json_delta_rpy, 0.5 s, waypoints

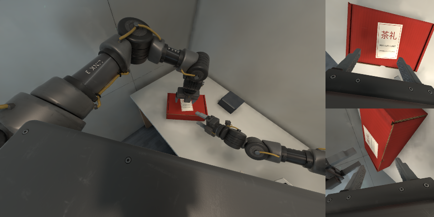R 440 -127 113, 55 71 -44, -26 -35 -90, 73. L 516 -27 156, 18 2 -98, 14 -99 0, 90. Base. Camera 115 15 705, 50 12 -86, 23 -97 0

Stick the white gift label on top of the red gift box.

{"right": {"position": {"x": 3.2, "y": -41.0, "z": 41.0}, "rotation": {"roll": 0.0, "pitch": 0.1, "yaw": 0.2}, "grip": 0.81}, "left": {"position": {"x": 6.8, "y": 35.6, "z": 49.9}, "rotation": {"roll": 0.1, "pitch": 0.3, "yaw": -0.1}}}
